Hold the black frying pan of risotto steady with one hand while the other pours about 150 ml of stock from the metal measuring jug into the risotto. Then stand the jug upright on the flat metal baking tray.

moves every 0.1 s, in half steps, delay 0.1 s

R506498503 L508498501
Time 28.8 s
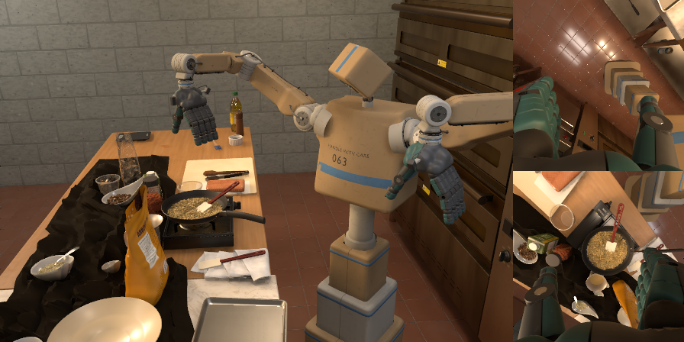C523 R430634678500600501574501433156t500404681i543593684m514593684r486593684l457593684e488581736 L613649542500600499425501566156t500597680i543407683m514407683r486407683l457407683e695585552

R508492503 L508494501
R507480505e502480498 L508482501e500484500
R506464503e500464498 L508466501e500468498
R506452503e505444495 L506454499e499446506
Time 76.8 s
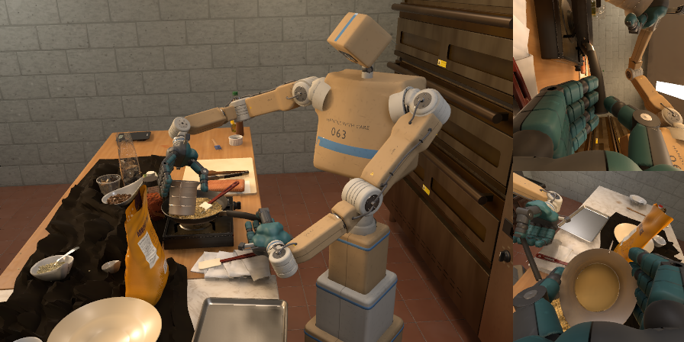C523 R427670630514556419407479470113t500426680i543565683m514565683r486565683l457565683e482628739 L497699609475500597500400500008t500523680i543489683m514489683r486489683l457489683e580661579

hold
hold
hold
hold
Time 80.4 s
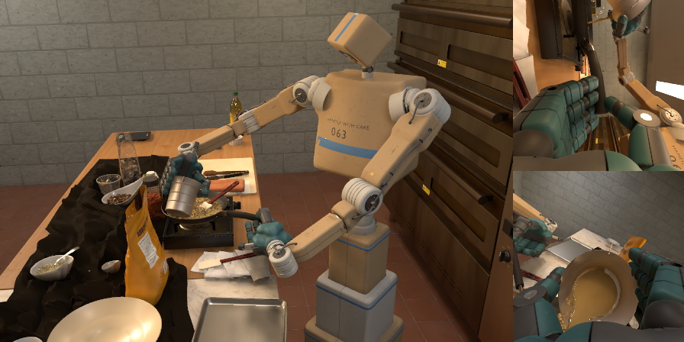C523 R428672635510513401410459486113t500427680i543565683m514565683r486565683l457565683e492643741 L497699609475500597500400500008t500523680i543489683m514489683r486489683l457489683e580661579

hold
R505490497508500499500
R503486492516500499500
R503482492521500498500
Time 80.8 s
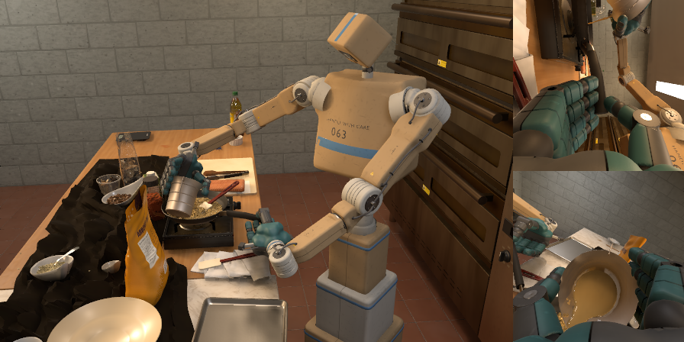C523 R428672635510515402410460485113t500427680i543565683m514565683r486565683l457565683e492642742 L497699609475500597500400500008t500523680i543489683m514489683r486489683l457489683e580661579

R503484494521500497500
R501486494519500497500
R503486492519500497500
R503486492521500498500
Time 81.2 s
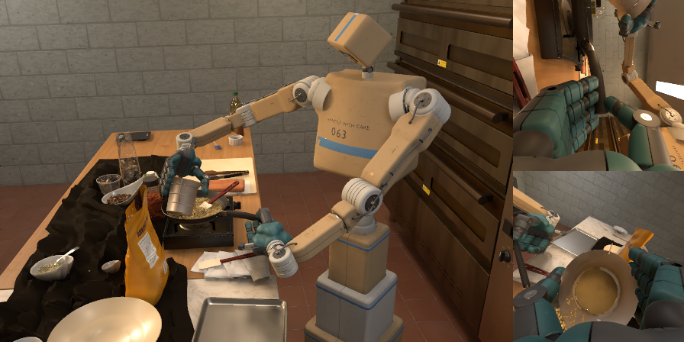C523 R428671633511530405409466479113t500427680i543565683m514565683r486565683l457565683e488635743 L497699609475500597500400500008t500523680i543489683m514489683r486489683l457489683e580661579

R503486494520500499500
R503488494520500499500
R503490494521500498500
R503490494521500498500
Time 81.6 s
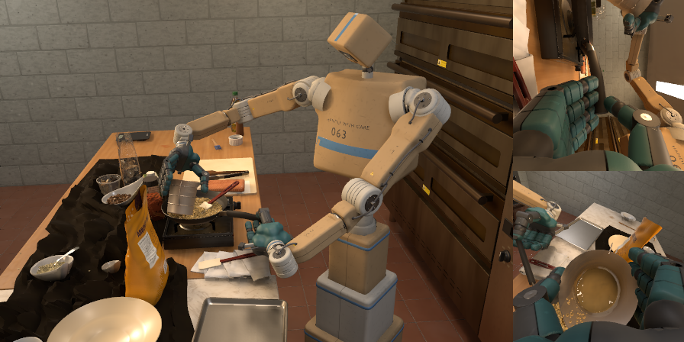C523 R427670631512545411408472474113t500427680i543565683m514565683r486565683l457565683e485630742 L497699609475500597500400500008t500523680i543489683m514489683r486489683l457489683e580661579

R503492496521500498500
hold
R504492501504500501500
hold
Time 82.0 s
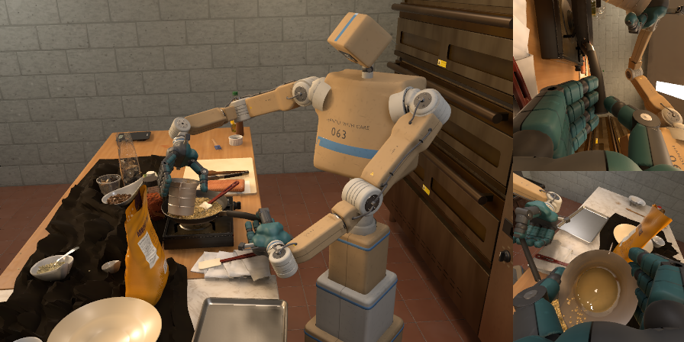C523 R427670630513556418407478470113t500427680i543565683m514565683r486565683l457565683e482628739 L497699609475500597500400500008t500523680i543489683m514489683r486489683l457489683e580661579

R506492503
hold
hold
hold
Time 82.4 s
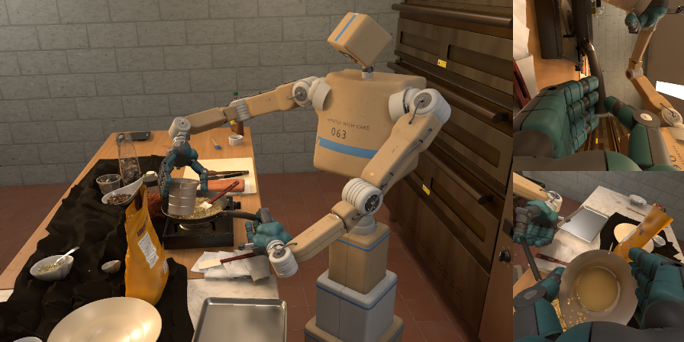C523 R427670630513556419407479470113t500427680i543565683m514565683r486565683l457565683e482628739 L497699609475500597500400500008t500523680i543489683m514489683r486489683l457489683e580661579

hold
hold
hold
hold
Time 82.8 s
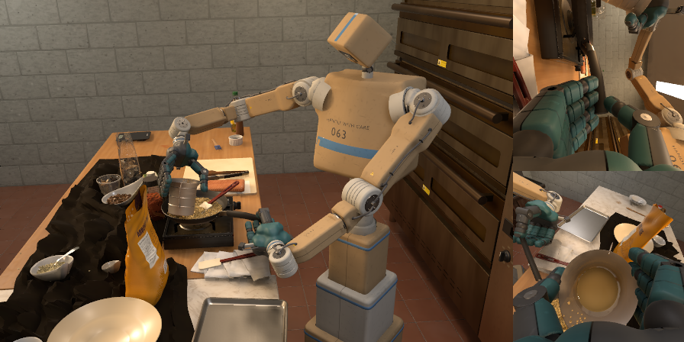C523 R427670630513556418407479470113t500427680i543565683m514565683r486565683l457565683e482628739 L497699609475500597500400500008t500523680i543489683m514489683r486489683l457489683e580661579

hold
hold
hold
hold
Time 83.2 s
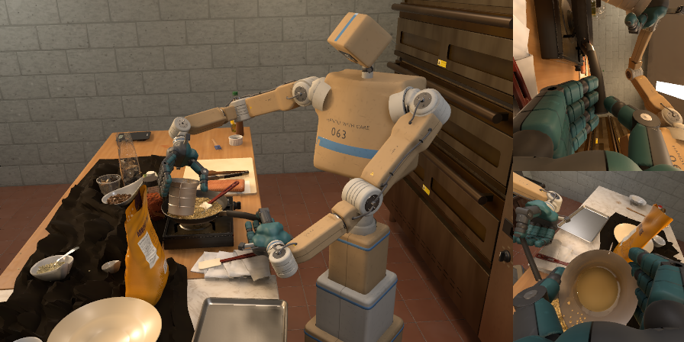C523 R427670630513556418407479470113t500427680i543565683m514565683r486565683l457565683e482628739 L497699609475500597500400500008t500523680i543489683m514489683r486489683l457489683e580661579

hold
hold
hold
hold
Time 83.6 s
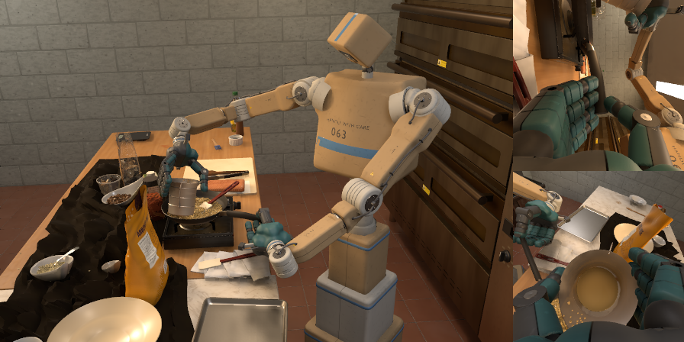C523 R427670630513556418407479470113t500427680i543565683m514565683r486565683l457565683e482628739 L497699609475500597500400500008t500523680i543489683m514489683r486489683l457489683e580661579

hold
hold
hold
hold
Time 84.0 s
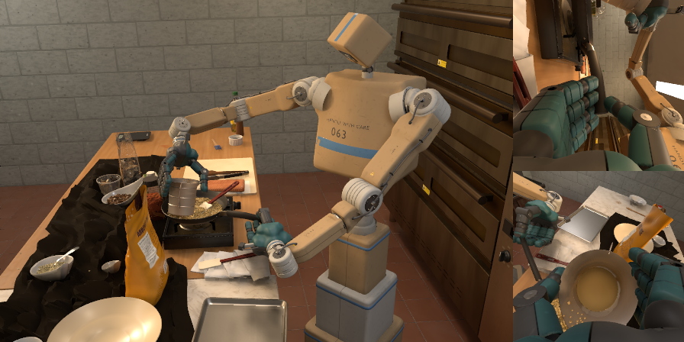C523 R427670630513556418407479470113t500427680i543565683m514565683r486565683l457565683e482628739 L497699609475500597500400500008t500523680i543489683m514489683r486489683l457489683e580661579

hold
hold
hold
hold
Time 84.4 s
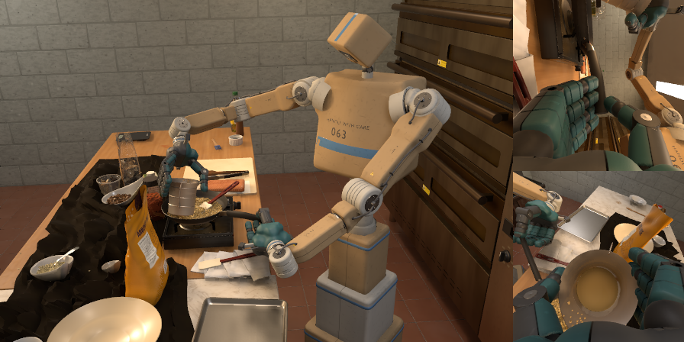C523 R427670630513556418407479470113t500427680i543565683m514565683r486565683l457565683e482628739 L497699609475500597500400500008t500523680i543489683m514489683r486489683l457489683e580661579

hold
hold
hold
hold
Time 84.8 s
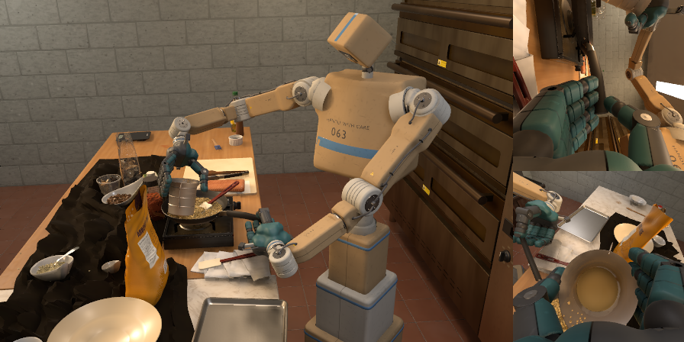C523 R427670630513556418407479470113t500427680i543565683m514565683r486565683l457565683e482628739 L497699609475500597500400500008t500523680i543489683m514489683r486489683l457489683e580661579

hold
hold
hold
hold
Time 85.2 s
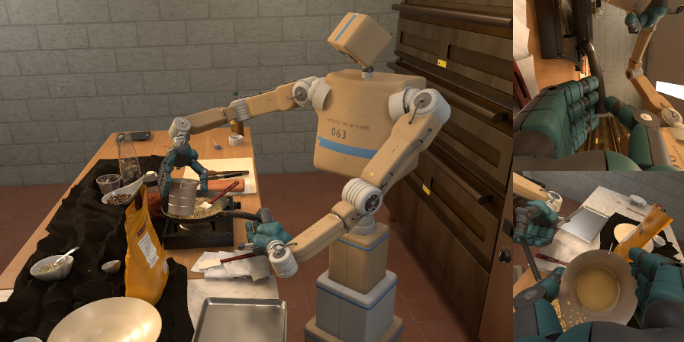C523 R427670630513556418407479470113t500427680i543565683m514565683r486565683l457565683e482628739 L497699609475500597500400500008t500523680i543489683m514489683r486489683l457489683e580661579

hold
hold
hold
hold
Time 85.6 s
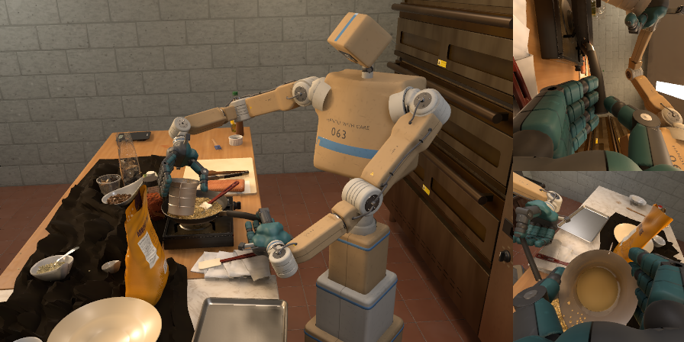C523 R427670630513556418407479470113t500427680i543565683m514565683r486565683l457565683e482628739 L497699609475500597500400500008t500523680i543489683m514489683r486489683l457489683e580661579

hold
hold
hold
hold
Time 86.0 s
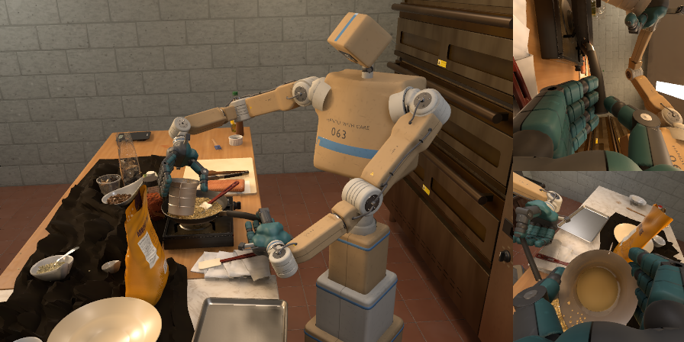C523 R427670630513556418407479470113t500427680i543565683m514565683r486565683l457565683e482628739 L497699609475500597500400500008t500523680i543489683m514489683r486489683l457489683e580661579

hold
hold
hold
hold
